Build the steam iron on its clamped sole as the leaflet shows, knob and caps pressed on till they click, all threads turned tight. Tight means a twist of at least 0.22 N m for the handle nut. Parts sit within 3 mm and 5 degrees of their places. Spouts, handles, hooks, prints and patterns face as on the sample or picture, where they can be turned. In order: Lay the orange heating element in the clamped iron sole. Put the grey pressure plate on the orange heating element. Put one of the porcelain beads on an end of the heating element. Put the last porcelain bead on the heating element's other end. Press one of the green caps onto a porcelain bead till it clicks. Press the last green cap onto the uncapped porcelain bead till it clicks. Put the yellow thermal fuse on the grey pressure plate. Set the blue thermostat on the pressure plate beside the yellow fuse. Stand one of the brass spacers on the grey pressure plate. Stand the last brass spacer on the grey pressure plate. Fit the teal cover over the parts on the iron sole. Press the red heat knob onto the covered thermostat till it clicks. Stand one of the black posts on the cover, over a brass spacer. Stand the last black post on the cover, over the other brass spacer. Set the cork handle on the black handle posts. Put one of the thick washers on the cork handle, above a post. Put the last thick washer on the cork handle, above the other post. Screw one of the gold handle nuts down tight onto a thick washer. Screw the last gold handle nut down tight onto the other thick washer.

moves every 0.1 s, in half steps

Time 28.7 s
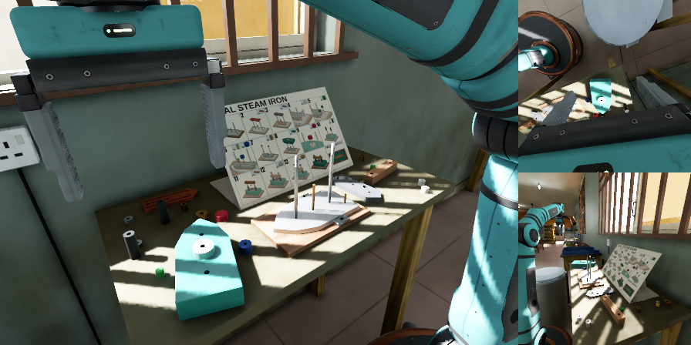C526 R475524306500600500410500456110

R503498499
R513498502
R528500507
R555502520502496501500
R581508535505492503500
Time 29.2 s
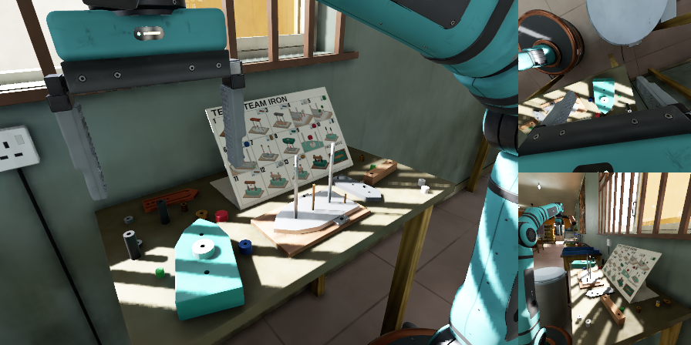C526 R479525307500600500410500455110

R599506552512482508500
R608496565517472511500
R611480573521462516500
R606466576524458519500
R602454578525456524500
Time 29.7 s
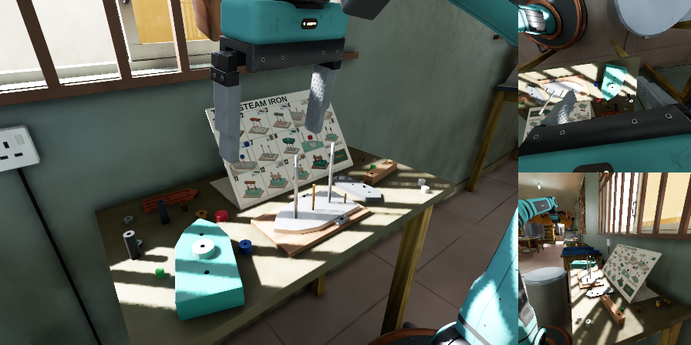C526 R505522324487598513426499433110

R597446577527460527500
R591452572524470524500
R585464563515482516500
R569490549507492507500
R551516533
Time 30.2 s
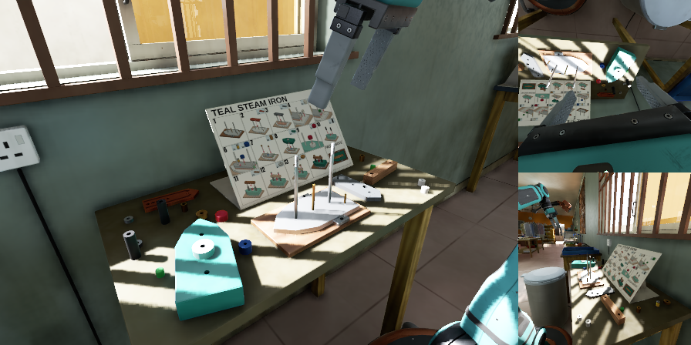C526 R523515339471593522440500420110

R530534520
R516538509
R507528501
R503518497
hold
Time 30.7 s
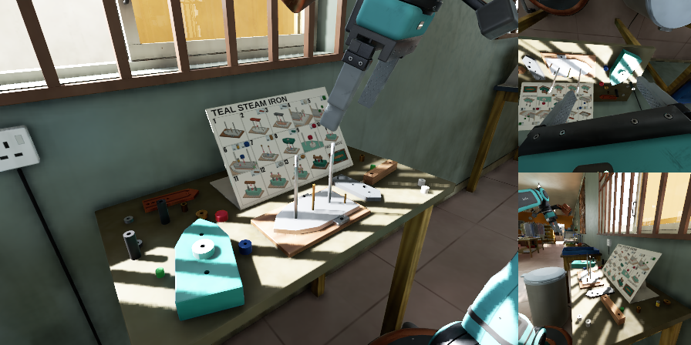C526 R527522342471593522440500420110

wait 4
R500498497
R501498496
hold
hold
hold
E503503
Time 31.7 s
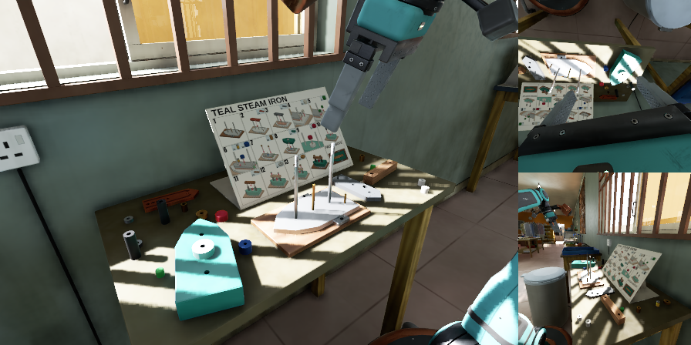C526 R527522342471593522440500420110

E521521
E550550
E578578
E590589
E579578
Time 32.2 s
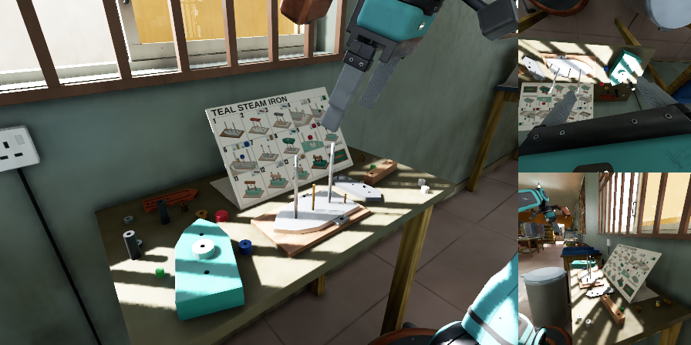C526 R527522342471593522440500420110

hold
hold
hold
hold
hold
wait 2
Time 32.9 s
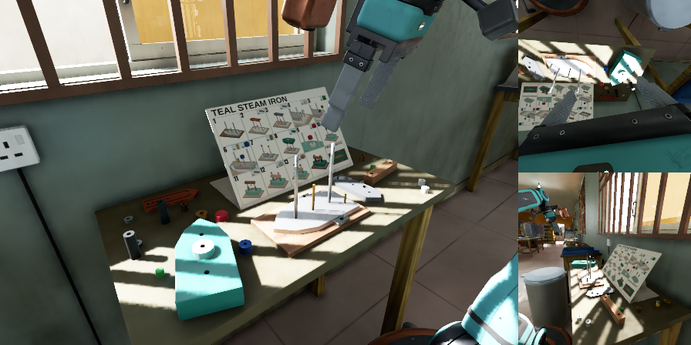C526 R527522342471593522440500420110

R485498514500500500460
R466500531500500500460
R438514554500500500472
R419528572
R404542585499494498500
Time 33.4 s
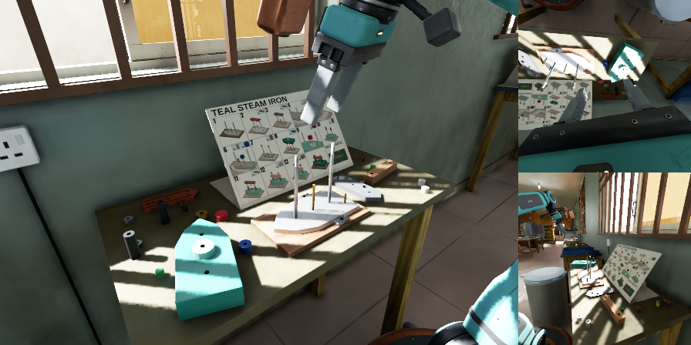C526 R517524351471593522440500420067

R397544590498486497500
R393548591495476494500
R392546590496470491500
R390546589495464489500
R391546587495460487500
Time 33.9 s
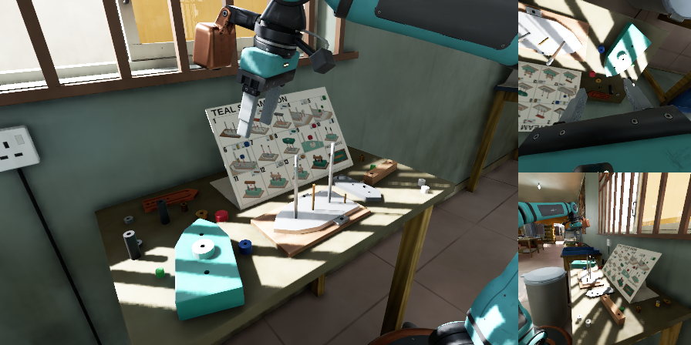C526 R495534370473595514453500412067

R393544586496456487500
R395544586497456486500
R395544584498454486500
R395546585499454486500
R395548586500452488500
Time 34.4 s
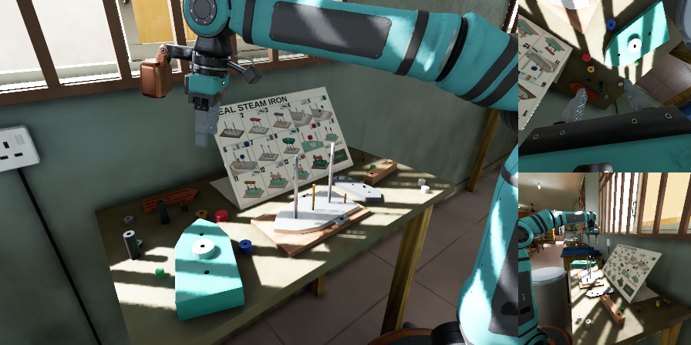C526 R467546392483599501492500400067

R397550585501454488500
R401556585502454488500
R402562585503456488500
R407572583504458488500
R412580581505462489500
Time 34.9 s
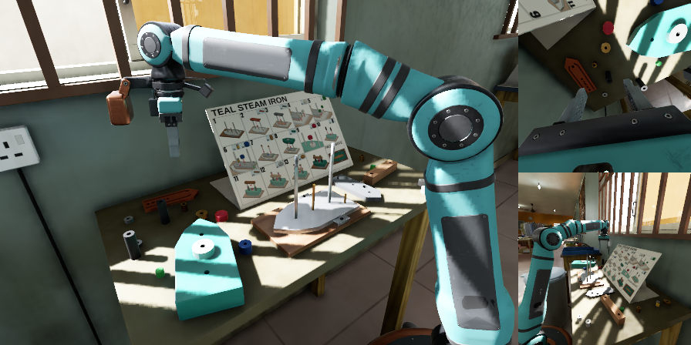C526 R443561413494600498528500404067

R421590577505466489500
R431598573503472491500
R444606565502482494500
R456604554
R474582534
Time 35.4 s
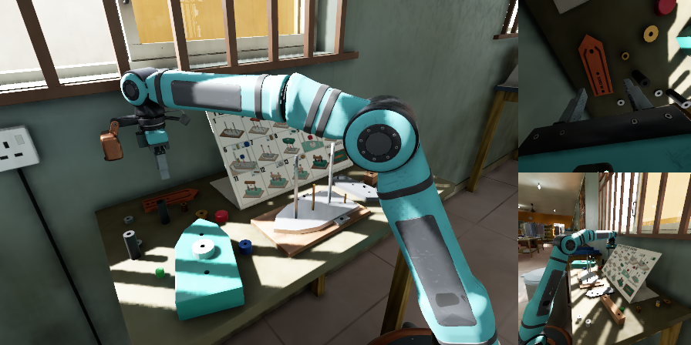C526 R426585429501600499547499412067

R488554519
R498528508
R501512503
R500504500
hold
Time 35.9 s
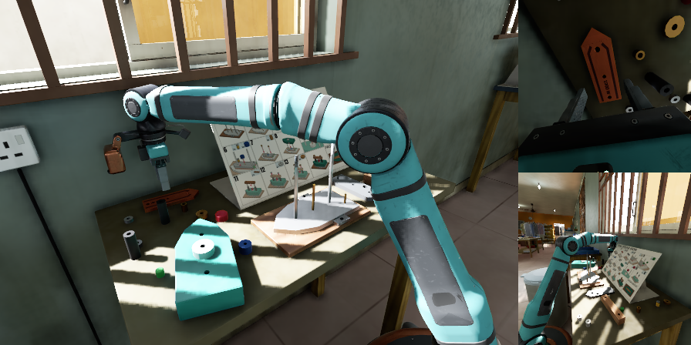C526 R424593432500600499547499412067

R503498499
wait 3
R503496499
R504494500
hold
hold
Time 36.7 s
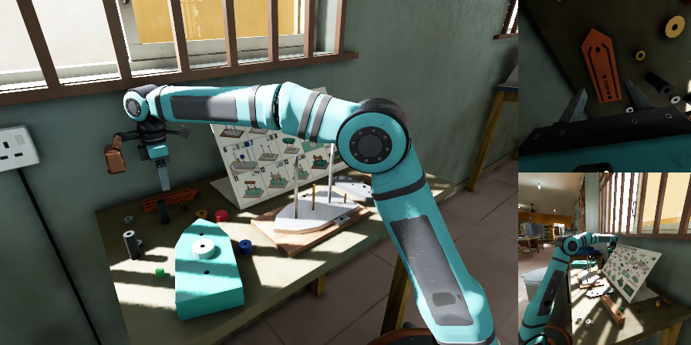C526 R425593432500600500547499411067

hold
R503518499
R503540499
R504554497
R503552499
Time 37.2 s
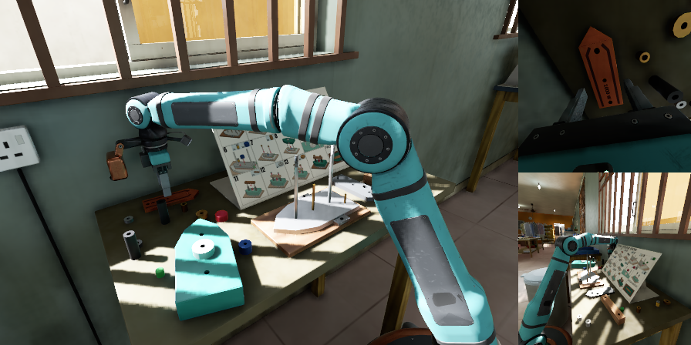C526 R425599432500600500547499411067

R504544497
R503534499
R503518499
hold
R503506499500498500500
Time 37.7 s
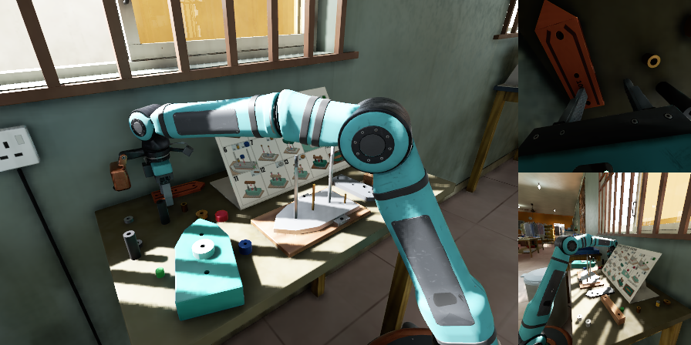C526 R425605432500600500547501412067

hold
hold
R504492502
R507480508
R515474522
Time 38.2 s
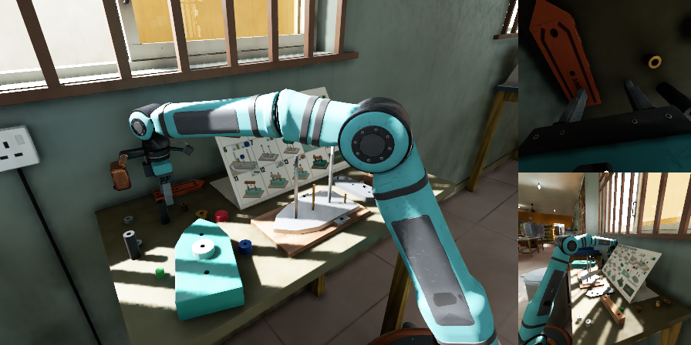C526 R425605433500600501547501412067

R524476536
R525486538
R520494531
R513496518
R506496510
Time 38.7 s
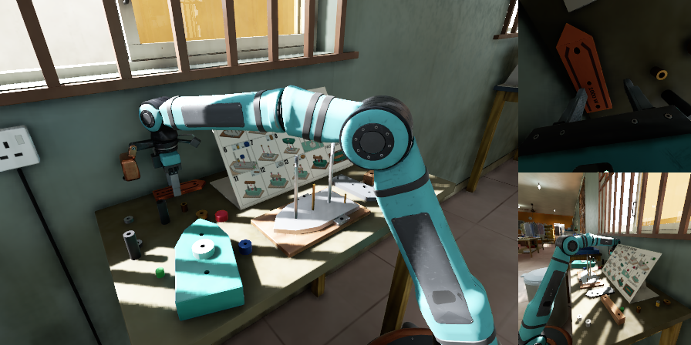C526 R429602440500600500547500412067

hold
R502498501
hold
hold
R504496500500498500540
